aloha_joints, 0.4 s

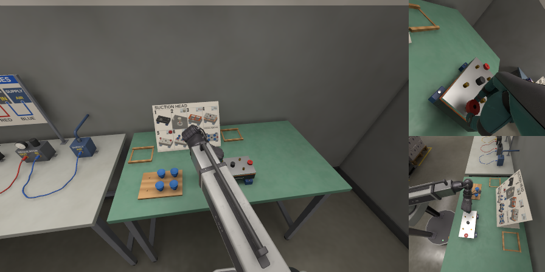R joints -17 94 93 -36 -107 95, 592 55 965, -12 0 -99, 4 -100 0, 6, tips 15 27 122, 15 65 122, 7 32 70, -8 29 64, -17 32 56. Torso joints 622. Base. Camera 39 164 1612, 77 -7 -63, -9 -100 0
[-0.293, 1.648, 0.093, -0.626, -1.876, 1.655, 0.07, 0.015, 0.027, 0.122, 0.015, 0.065, 0.122, 0.007, 0.032, 0.070, -0.008, 0.029, 0.064, -0.017, 0.032, 0.056, 0.622, 0.000, 0.000, 0.000]

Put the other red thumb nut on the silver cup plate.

[-0.293, 1.635, 0.092, -0.623, -1.866, 1.664, 0.00, 0.016, 0.039, 0.118, 0.017, 0.055, 0.120, 0.007, 0.032, 0.070, -0.008, 0.029, 0.063, -0.017, 0.032, 0.057, 0.622, 0.000, 0.000, 0.000]
